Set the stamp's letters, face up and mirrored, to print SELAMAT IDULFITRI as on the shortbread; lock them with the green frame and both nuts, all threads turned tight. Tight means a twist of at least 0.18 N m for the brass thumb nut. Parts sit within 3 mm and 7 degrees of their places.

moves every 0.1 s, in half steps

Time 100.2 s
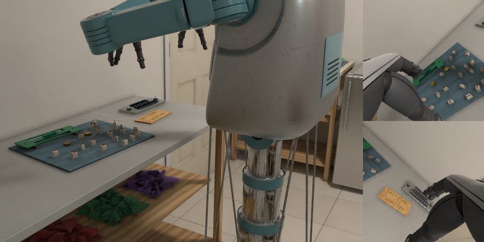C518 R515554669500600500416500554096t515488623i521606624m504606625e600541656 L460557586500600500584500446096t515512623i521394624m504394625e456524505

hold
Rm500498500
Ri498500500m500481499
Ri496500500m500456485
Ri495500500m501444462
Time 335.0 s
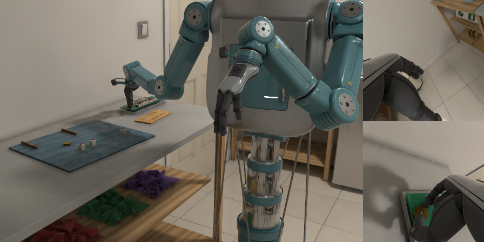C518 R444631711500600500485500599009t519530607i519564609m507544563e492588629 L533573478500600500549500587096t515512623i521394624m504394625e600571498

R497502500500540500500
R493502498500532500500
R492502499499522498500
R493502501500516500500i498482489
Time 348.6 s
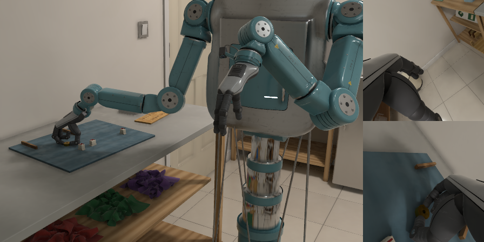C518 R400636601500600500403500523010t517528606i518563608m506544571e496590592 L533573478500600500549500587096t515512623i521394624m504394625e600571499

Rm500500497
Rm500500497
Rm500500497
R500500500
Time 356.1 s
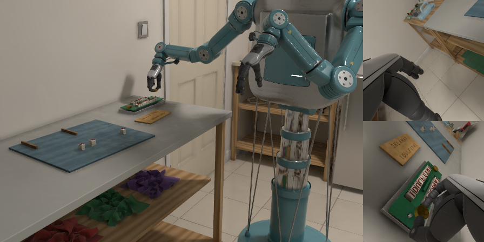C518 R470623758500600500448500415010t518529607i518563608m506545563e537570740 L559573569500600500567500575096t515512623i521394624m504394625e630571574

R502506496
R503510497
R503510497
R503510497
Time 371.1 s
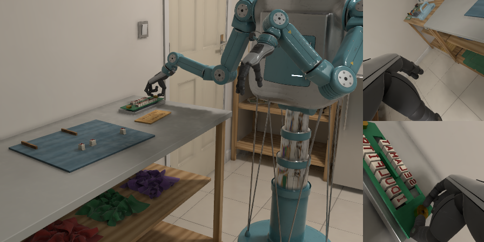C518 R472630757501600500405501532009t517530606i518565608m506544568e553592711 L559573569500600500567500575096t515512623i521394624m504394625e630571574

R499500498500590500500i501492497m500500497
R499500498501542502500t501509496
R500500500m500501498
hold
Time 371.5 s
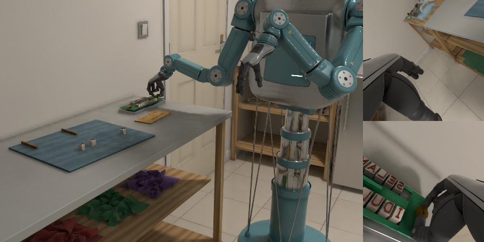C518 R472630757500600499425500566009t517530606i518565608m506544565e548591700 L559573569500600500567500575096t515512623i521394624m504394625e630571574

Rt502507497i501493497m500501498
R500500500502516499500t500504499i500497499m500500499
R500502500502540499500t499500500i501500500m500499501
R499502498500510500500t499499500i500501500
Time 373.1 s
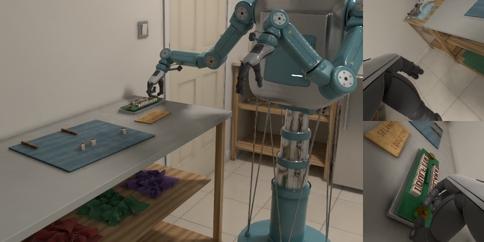C518 R471630757500600500430500429013t517527606i518567608m506543571e545577739 L559573569500600500567500575096t515512623i521394624m504394625e630571574

R499500498502484499500t501504500i500498500
R499500498502460499500t500503500i500497499m500500501
R498500501500488500500i500497500m500500501
R497500500500550500500t500501499i501498499e536544472
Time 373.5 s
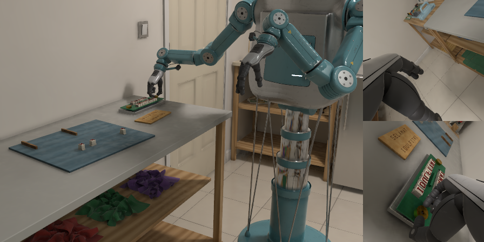C518 R471630757500600500439500420011t518528607i518565608m506543574e542573741 L559573569500600500567500575096t515512623i521394624m504394625e630571574

R500502500500594500500t500505498i501495498m500500498
R503500500500612500500t501508497i501493497m500500497e564576421
R502500499500618500500t501506498i500495498m500500497
R502502499500620500500t501507498i501493497m500500497e523550391
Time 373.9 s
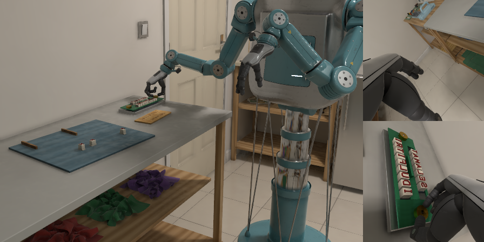C518 R471630757501600500404501473010t517529606i518564608m506543572e554588726 L559573569500600500567500575096t515512623i521394624m504394625e630571574

R502500499501620502500t501508497m500500497
R502500499501620502500t502508497i502492496m500500497
R500500497501598502500t502509497i502491496m500500497
R499500498501552502500
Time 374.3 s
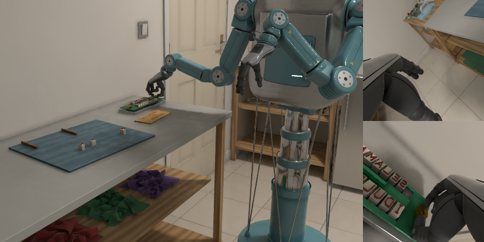C518 R472630757501600500421501561009t517529606i518564608m506543568e550592703 L559573569500600500567500575096t515512623i521394624m504394625e630571574

Rm500500497
hold
Rt501508497m500500497
R499500498500512500500t501505499i501495498m500500499e489496481
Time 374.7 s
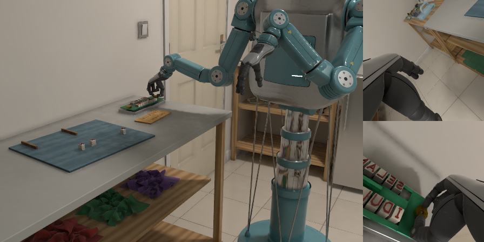C518 R472630757501600500425500566009t517529606i518564608m506543565e549592701 L559573569500600500567500575096t515512623i521394624m504394625e630571574

R499502498500536500500t500501500i500499500m500500501
R497502497500520500500t500499500i500501500m500500502
R496502498500458500500t500498500i500502500
R497502500500406500500t501497501i500502500
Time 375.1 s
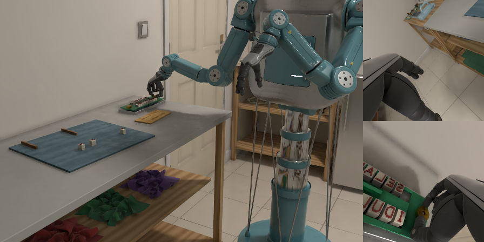C518 R471630756501600500425501566011t517528606i518565608m506543566e548591700 L559573569500600500567500575096t515512623i521394624m504394625e630571574

R500500503500386500500t500498500
R500500503498382501500
R498498501498382501500e502462619
R500498500497382500500
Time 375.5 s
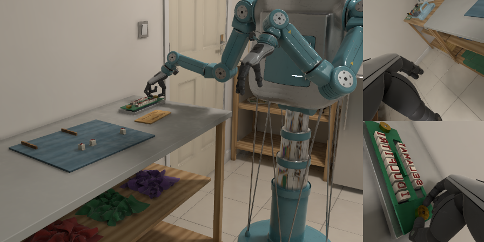C518 R471631757501600501400501498013t517527606i518566608m506543566e555588725 L559573569500600500567500575096t515512623i521394624m504394625e630571574

R499498498497382500500m500500504
R498498501498404501500i499501499
R498496501497450503500t500501500
Rm500500503
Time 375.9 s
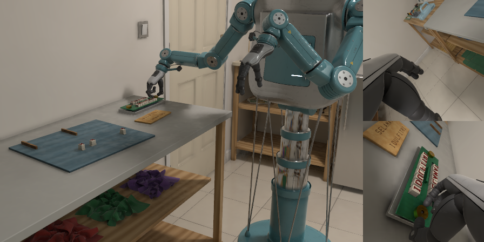C518 R471631757500600500429500429014t517527606i517567608m506543570e545576740 L559573569500600500567500575096t515512623i521394624m504394625e630571574

Rm500500503
Rm500500503
R500500500500490500500t501505500i501495500m500500503
R500500500502466499500
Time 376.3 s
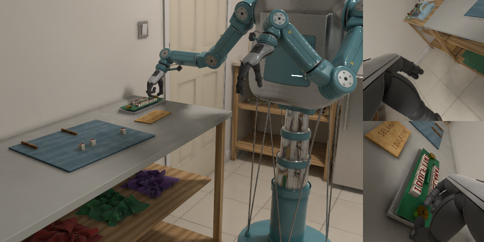C518 R471630757500600500432500427012t517528606i517567608m506543573e545576740 L559573569500600500567500575096t515512623i521394624m504394625e630571574

R500500500502478499500t500501500i500498500
R497500500500536500500t500501499i500500499m500501500e526532478
R500502500500588500500t499503498i500498498m500500497
R503502500500610500500
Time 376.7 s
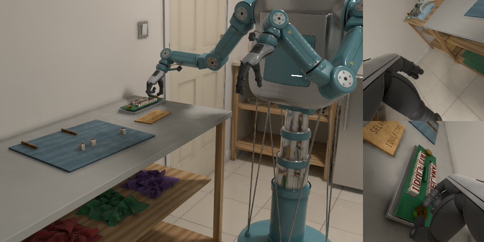C518 R471630757501600501419501442010t517529606i518564607m506544574e548580737 L559573569500600500567500575096t515512623i521394624m504394625e630571574

R502502499500616500500t501504499m500500497e552566411
R502502499501618502500i500496499m500500497
R502500499501620502500t502504499i501496499m500500497e502540382
R500500497501620502500t502505498i501495498m500500497
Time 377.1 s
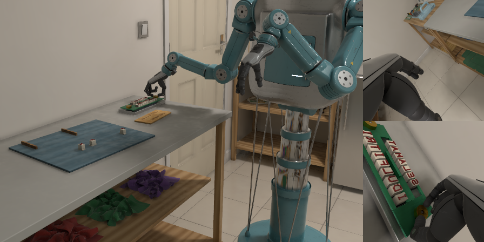C518 R472630757501600500401501513010t517529606i518565607m506543570e555591716 L559573569500600500567500575096t515512623i521394624m504394625e630571574

R500500497501604502500t501506498i501494498m500500497
R499500498501560502500t501507498
R499500498i501493497m500501498
R499500498500504500500t501508497m500501498
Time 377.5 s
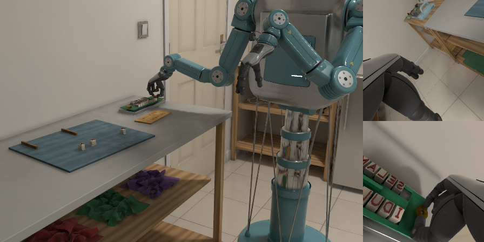C518 R472630757500600500425500566010t517529606i518565608m506544566e550592702 L559573569500600500567500575096t515512623i521394624m504394625e630571574

Ri501492497m500501498
R499500498500508500500t501505498i501495498m500500499
R499502498500530500500t500501500i500499500m500500501
R499502498500530500500t500499500i500501500
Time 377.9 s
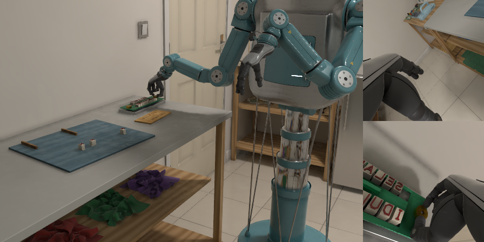C518 R472630757500600500429500570010t517529606i518564608m506544565e548591699 L559573569500600500567500575096t515512623i521394624m504394625e630571574

R497502500500472500500t500498500i500502500
R497504500500414500500
R501502504500388500500
R500498503500382500500e530482622
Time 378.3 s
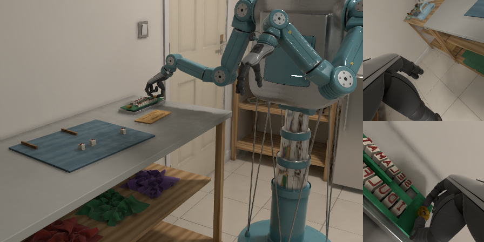C518 R471631757501600500406501535013t517527606i518566608m506544566e555592713 L559573569500600500567500575096t515512623i521394624m504394625e630571574

R498498501500380500500
R497498500498380501500e477448606
R500498500497382500500
R498498501497396500500
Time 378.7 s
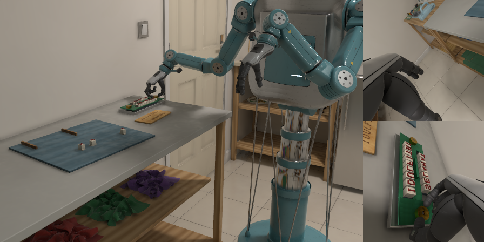C518 R471631756501600501413501450013t517527607i518566608m506544566e551582735 L559573569500600500567500575096t515512623i521394624m504394625e630571574

R498496501498440501500
R500496500498480501500
Rm500499501
hold
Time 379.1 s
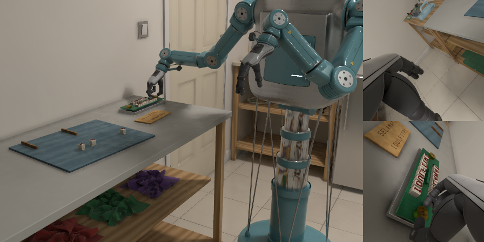C518 R471630757500600500430500429013t517527607i518566608m506544566e546576740 L559573569500600500567500575096t515512623i521394624m504394625e630571574

Rm500499504
Rm500500505
R498502501m500500505
Rt501500500m500500504
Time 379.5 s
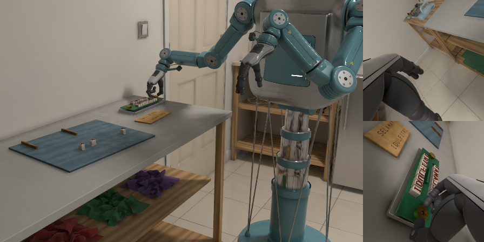C518 R471631757500600500430500429013t517527607i518566608m506543571e545576740 L559573569500600500567500575096t515512623i521394624m504394625e630571574

hold
Rm500500502
hold
Rt500501500i500499500
R502500499500482500500t500502500
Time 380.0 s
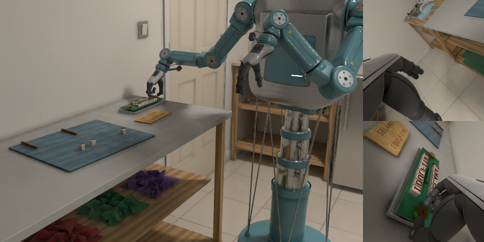C518 R471631757500600500431500428012t517527607i518566608m506543574e545576740 L559573569500600500567500575096t515512623i521394624m504394625e630571574

R502498499500460500500t500504499i500497499m500500499
R500498500500492500500t501507498i501494498m500500497
R500500500500556500500t500508497i501492497
R503502500500598500500m500500497e575576444
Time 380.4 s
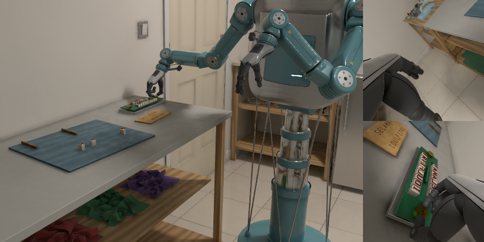C518 R471630757500600500421501438009t517529606i518564607m506543571e546577740 L559573569500600500567500575096t515512623i521394624m504394625e630571574

R503502500500614500500t501509497i501493497m500500497
R503502500500618500500m500500497e549564406
R503502500501618502500m500500497
R502502499501620502500m500500497
